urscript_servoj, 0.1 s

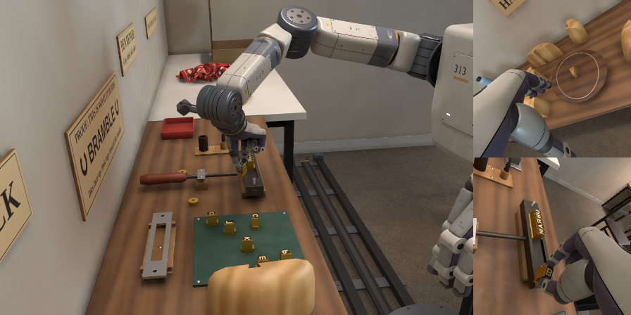R joints 104 18 -122 68 -69 113 -4, 557 -218 104, -6 -7 -100, -69 -72 9, 7, tips 16 31 124, 17 60 126, 6 45 63, -10 43 56, -22 42 51. L joints 55 72 -19 113 74 -97 28, 490 400 271, 0 0 -100, -100 0 0, 96, tips 15 12 123, 21 -106 124, 4 -106 125, -13 -107 122, -28 -104 102. Torso joints 593. Base. Camera 818 654 539, -25 -87 -42, -96 29 -3
servoj([1.8201, 0.3092, -2.1214, 1.1827, -1.2013, 1.9775, -0.0672]) # right
rq_move(237) # right
set_thumb([0.016, 0.031, 0.124]) # right
set_index([0.017, 0.060, 0.126]) # right
set_middle([0.006, 0.045, 0.063]) # right
set_ring([-0.010, 0.043, 0.056]) # right
set_little([-0.022, 0.042, 0.051]) # right
servoj([0.9612, 1.2518, -0.3245, 1.9707, 1.2925, -1.6927, 0.4842]) # left
rq_move(0) # left
set_thumb([0.015, 0.012, 0.123]) # left
set_index([0.021, -0.106, 0.124]) # left
set_middle([0.004, -0.106, 0.125]) # left
set_ring([-0.013, -0.107, 0.122]) # left
set_little([-0.028, -0.104, 0.102]) # left
set_torso([0.593])
set_base([0.000, 0.000, 0.0000])

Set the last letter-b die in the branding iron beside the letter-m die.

servoj([1.7947, 0.3969, -2.1057, 1.1273, -1.0510, 2.0082, 0.1724]) # right
rq_move(255) # right
set_thumb([0.018, 0.046, 0.120]) # right
set_index([0.018, 0.046, 0.121]) # right
set_middle([0.006, 0.044, 0.064]) # right
set_ring([-0.010, 0.043, 0.055]) # right
set_little([-0.022, 0.042, 0.050]) # right
servoj([0.9605, 1.2529, -0.3237, 1.9713, 1.2935, -1.6923, 0.4842]) # left
